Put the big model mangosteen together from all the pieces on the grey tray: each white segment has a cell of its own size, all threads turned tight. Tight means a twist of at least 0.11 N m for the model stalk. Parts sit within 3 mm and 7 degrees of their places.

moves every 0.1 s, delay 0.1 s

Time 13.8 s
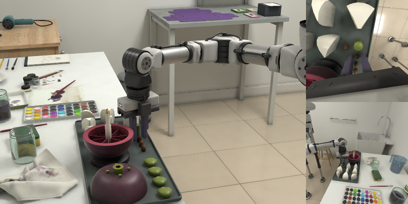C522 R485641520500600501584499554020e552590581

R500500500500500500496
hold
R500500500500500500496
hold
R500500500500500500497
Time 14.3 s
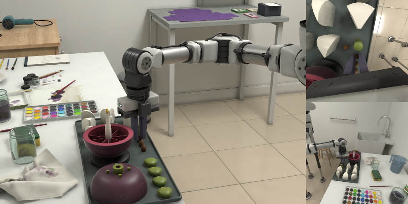C522 R485641520500600501584499554013e552590581

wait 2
R500496500
R500488500
R497477499500499500500
R493466498500496500500
R484460494500494500500
R473461489500492499500
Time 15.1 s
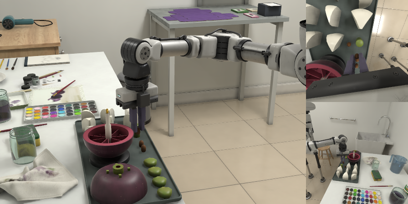C522 R483632520500600501583500556013e550586580

R463468483500491499500e472461475
R457477479500491500500e470463469
R458486477500492501500e471481467
R464497475500494501500e473497468
R476504478500496501500e479501475
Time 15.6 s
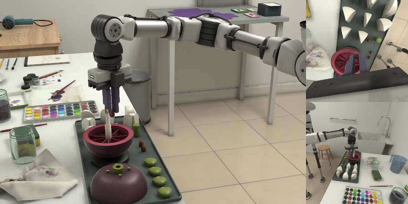C522 R465617510501600500573499568013e535572566

R491507482500497501500e491503488
R499507489
R501504495
hold
hold
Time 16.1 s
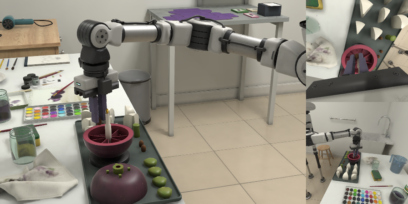C522 R459619502500600500570500572013e530573559

hold
R500506500504500503500
R501512500507499506500
R501514500505499505500
R500513500502500502500
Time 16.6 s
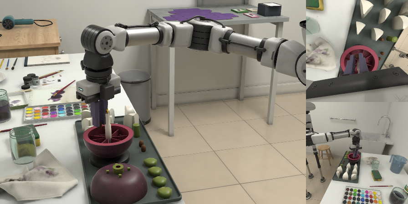C522 R460622502495600506569499572013e530573559

R500511500
R500509500
R500507500
R500505500
R500503500
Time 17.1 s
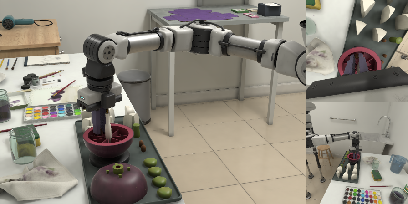C522 R460627502494600507569499572013e530575560

hold
hold
R500500500500500500510
R500500500500500500509
hold
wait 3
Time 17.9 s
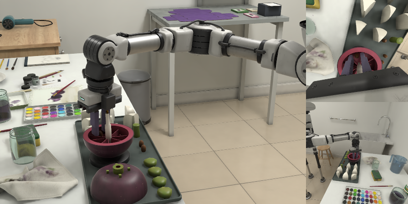C522 R460627502494600507569499572022e530576560

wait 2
R500491500
R500479500e501486499
R500465500e500479497
R501455500e500478496
R507454500e503478499
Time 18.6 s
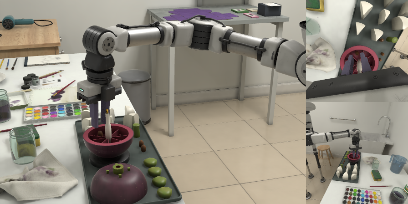C522 R460619502494600507569499572022e530571559

R514462502499500499500e507480504
R526479504498501498500e516479514
R537497505498501498500e522487523
R544518506498501497500e525502529
R545532505497501497500e524516530
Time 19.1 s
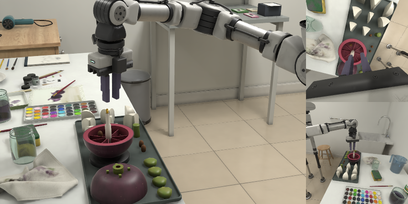C522 R470604504496600505570499571022e536561564

R539539505497501497500e521521526
R530539503497500497500e516520519
R519532502e510518512
R509523501499500499500e504513505
R503512500
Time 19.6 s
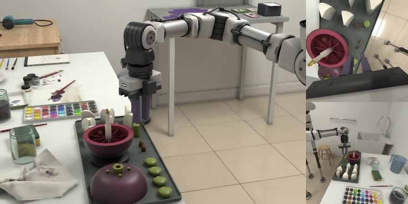C522 R488622506500600501571499571022e546570576

hold
hold
R500513500
R500525500
R500529500
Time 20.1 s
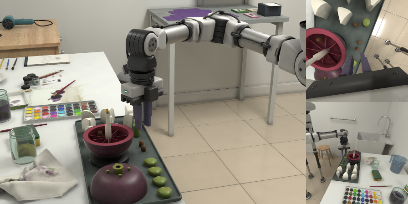C522 R489626506500600501571500571022e546572577

R500525500
R500520500
R500516500e499505499
R500511499
R501507500
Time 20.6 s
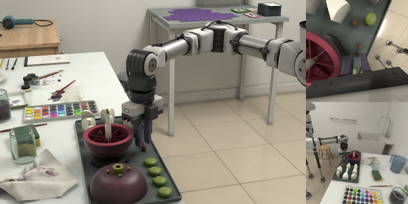C522 R488639506500600501571499571022e546579577

R500503500
hold
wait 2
R500500500500500500496
hold
hold
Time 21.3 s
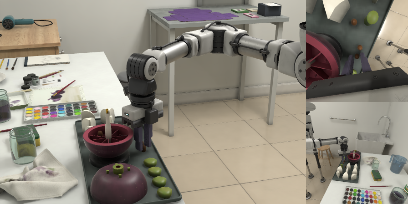C522 R489641506500600501571500571022e546580577

R500500500500500500496
hold
R500500500500500500497
hold
R500500500500500500497
R500496500500500500497
R500488500500500500497
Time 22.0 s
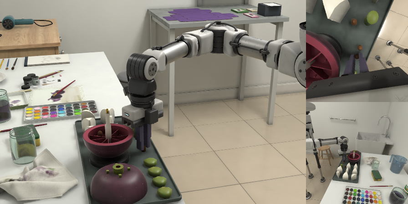C522 R489641506500600501571499571013e546580577

R500476500500500500497
R500464500500500500497
R498459498500501500497e498479496
R494460494500503499497e494477492
R485467485500506499497e485479483
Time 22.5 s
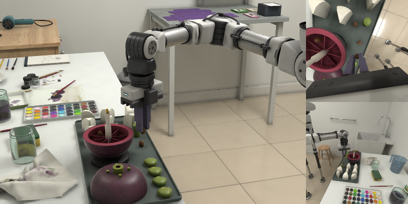C522 R488625506500600500571500570013e546573577

R474476474500509500497
R468487468500510500497
R469497469500509500497
R475505475500506500497
R483509483500504501497
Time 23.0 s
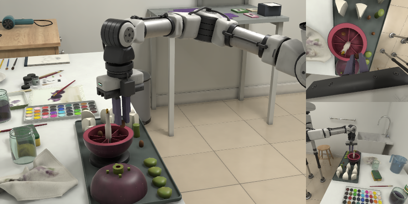C522 R475616491501600500581499558013e534567562

R490508491
hold
hold
hold
R501507500e499501501
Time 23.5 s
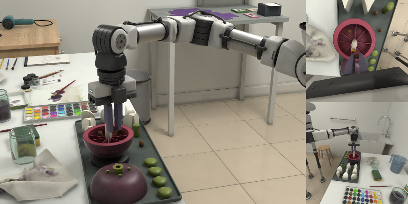C522 R471619488500600500583500556013e530568557

R501513500e499502501
R500515500500500500497
R500514500500500500497
R500511500
R500509500
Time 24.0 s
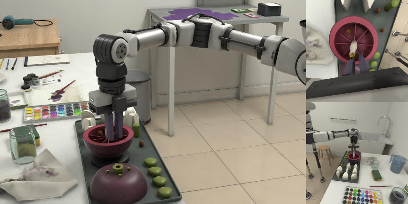C522 R471625488500600500583499556013e529570558

R500506500
R500505500
hold
hold
hold
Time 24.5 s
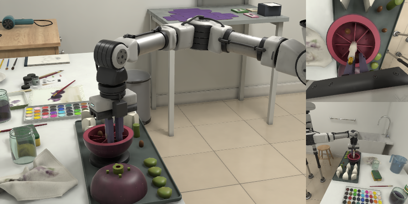C522 R471628488500600500583500556013e529572558

R500500500500500500510
R500500500500500500509
hold
hold
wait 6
R500491500500498500500
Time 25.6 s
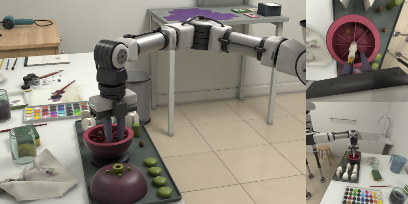C522 R471628488500600500583500556022e529572558

R501481502500495500500
R507476511500485500500
R514479522500473500500e515489518
R521488533500461500500e524496529
R525499539500454500500e529507534
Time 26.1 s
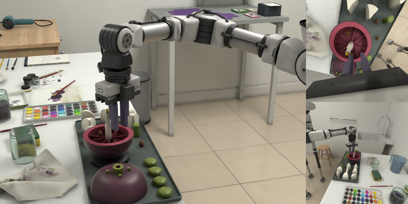C522 R475618494500600500563500578022e533568562

R525509540500455499500e531511533
R523514536500460499500
R517514526500471499500
R511512515500482500500
R505508507
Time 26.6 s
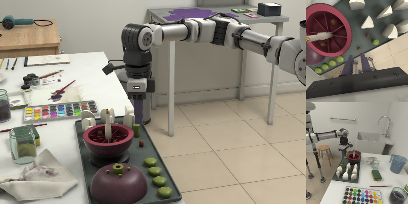C522 R486623512500600500499500600022e547574578

hold
R500500500500500499500
R500500500
hold
R500502500
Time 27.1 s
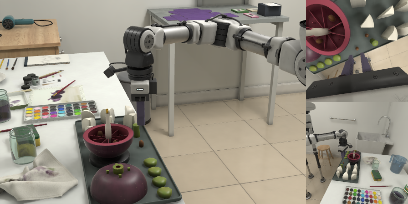C522 R487625513501600500495500600022e549575579

R500513500
R499524500
R499528500e499511502
R500525500
R500520501
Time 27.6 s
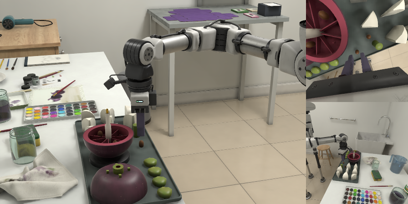C522 R487634513501600500495500600022e549579579

R500516500
R500511500
R500507500
R500503500
hold
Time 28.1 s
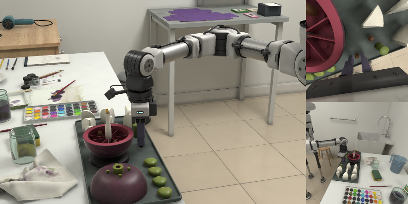C522 R487641513501600500495500600022e549583580

hold
R500500500501500500496
hold
hold
hold
R500500500500500500496
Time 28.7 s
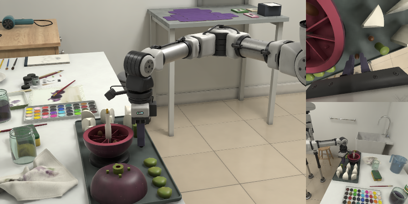C522 R487641513501600501495499600018e549583579

hold
R500500500500500500496
hold
R500500500500500500497
R500500500500500500497
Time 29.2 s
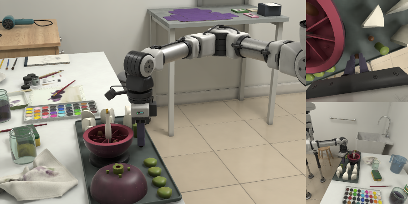C522 R487641513501600501495499600013e549583579

R500495500500500500497
R500488500500499500497
R499478499500493500497
R497467497499485500497e498481498
R492460493500476500497
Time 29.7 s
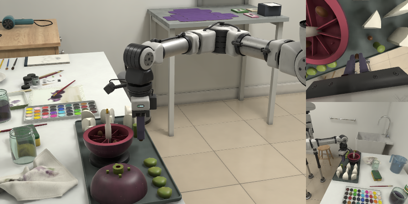C522 R486634513501600501488500599013e549581579

R484458488500469500497
R477466482500468500497
R474479479500472500497
R477492481500479500500e478494478
R483503486500487500500
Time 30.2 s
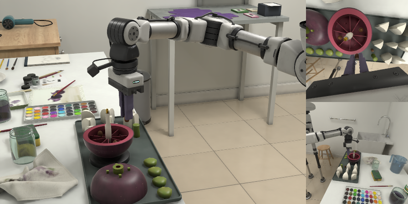C522 R476617505501600500441500581013e540572571

R490506493500494501500
hold
hold
R500500499500500500500
hold
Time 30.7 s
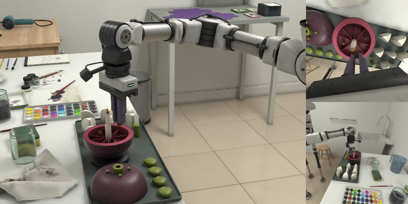C522 R473619502500600500434500575013e536572567

hold
R501506500
R501511500
R500514500
R500513500
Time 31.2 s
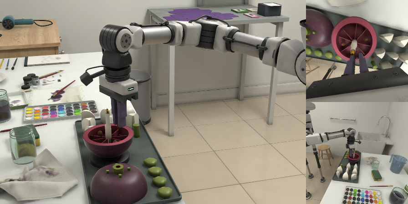C522 R473622502500600500434500575013e536574567

R500511500
R500509500
R500507500
R500505500
hold
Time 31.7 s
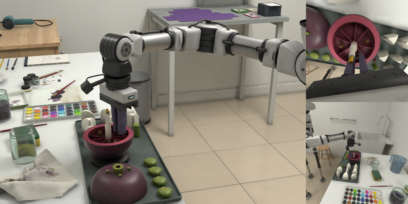C522 R473627502500600501434500575013e536577567

R500501500
hold
hold
R500500500500500500510
R500500500500500500509
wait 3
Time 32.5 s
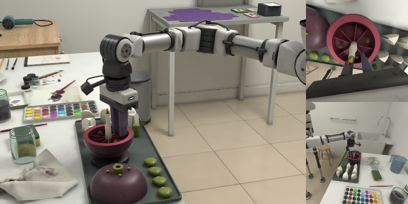C522 R473628502500600501434500575023e536577567

hold
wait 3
R500491501e501491500
R501482505500502500500
R503477521500507500500
R504480537500512500500
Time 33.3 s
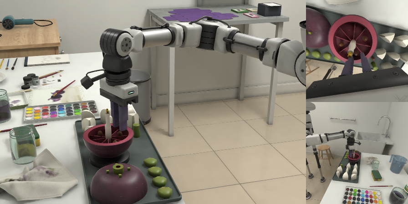C522 R473623503500600501436500577022e536575567

R506492547500516500500
R506504547500517500500e524501522
R504514533500513500500e518504516
R502517517500507500500
R501513505500503500500
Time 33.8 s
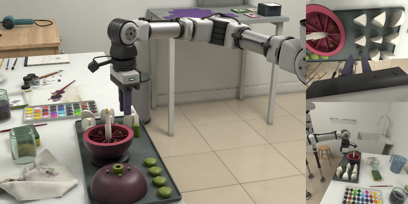C522 R475623524500600500457500590022e547574578

R500505501
hold
hold
R500512500
R500525500
R500529500
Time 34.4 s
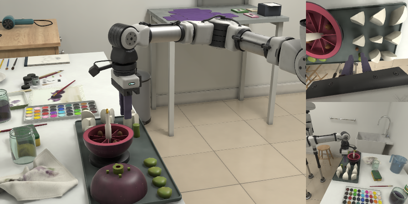C522 R475626524500600500458500591022e548577579

R500525500e500509501
R500520500
R500515500
R500511500
R500507500
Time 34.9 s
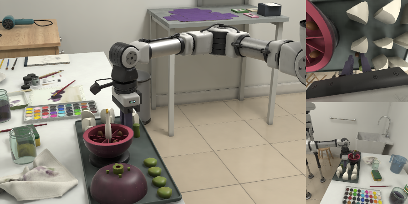C522 R475639524500600500458500591022e548583579

R500504500
R500501500
hold
hold
R500500500500500500496
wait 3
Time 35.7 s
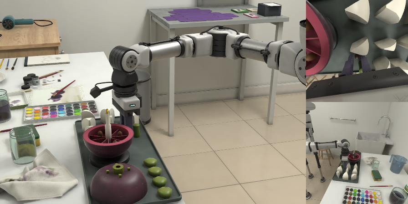C522 R475641524500600500458500591022e548584579

hold
R500500500500500500496
hold
R500500500500500500496
hold
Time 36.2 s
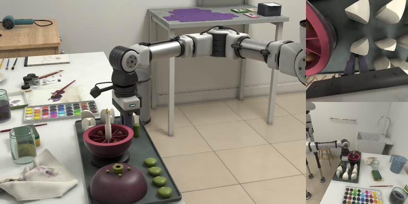C522 R475641524500600500458500591014e548584579

hold
R500495500
R500486500
R499473497500499500500
R496459492500497500500e493478494
R492451483500494499500e484472486
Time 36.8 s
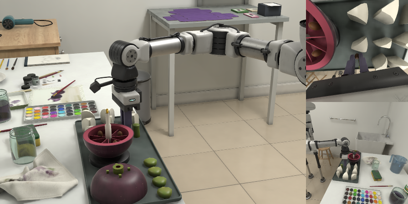C522 R475635524500600500458500591013e548581579

R488449474500492499500e478472479
R484451468500490500500e475475474
R482455464500490500500e474475469
R481461460500490500500
R480469457500490500500
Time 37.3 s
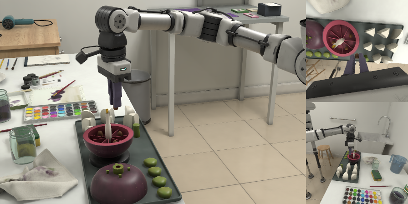C522 R469609510501600500445500584013e537567567

R480485459500491501500
R483504466500493501500
R488524476500494500500e487509482
R493538486500495500500e494515494
R497540494500496501500
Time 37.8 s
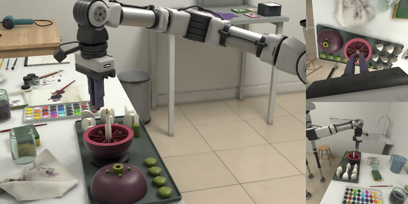C522 R460605491501600501433500574013e526565551

R500531498
R500518500
R500507500
hold
hold
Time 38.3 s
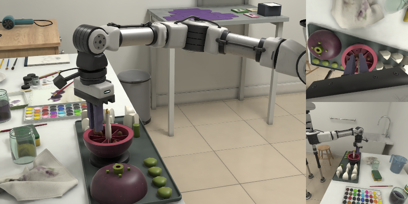C522 R459619489500600501430500572013e525572551

R500506500
R500512500
R500515500
R500513500
R500511500
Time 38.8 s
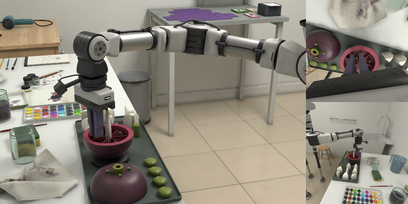C522 R459624489500600501430500572013e525574551

R500509500
R500507500
R500505500
hold
hold
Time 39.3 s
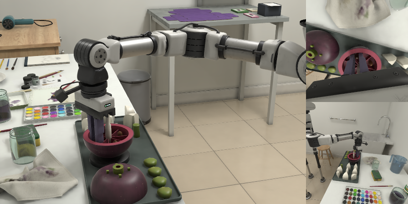C522 R459627489500600501430500572013e525577552

hold
R500500500500500500510
R500500500500500500504
hold
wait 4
R500491500e500491499
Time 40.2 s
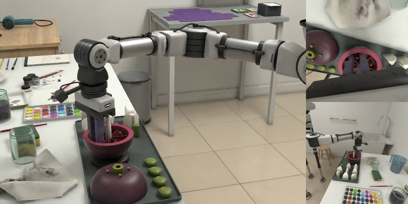C522 R459627489500600501430500572017e525577552

R500479500
R500464500
R501453502500498500500
R502448507500492500500e503474499
R505451515500486499500e508474505
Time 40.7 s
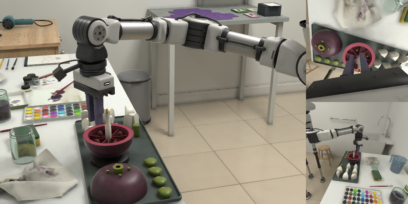C522 R460611490500600501429500570017e525570551

R510466529500481499500e517473517
R514483542500478500500e524482529
R517499550500476500500e528498537
R518512552500474500500e529510539
R518522552500472500500e528518537
